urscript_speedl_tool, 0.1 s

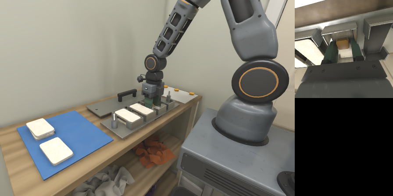R 40 269 578, 0 100 0, 65 0 76, 36. Base. Camera 1164, 3 38 92, 100 -7 0

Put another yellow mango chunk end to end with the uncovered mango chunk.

speedl(in_tool([0.000, 0.000, -0.109, 0.00, 0.00, 0.00]), a=5)
rq_move(158)
set_base([0.000, 0.000, 0.00])
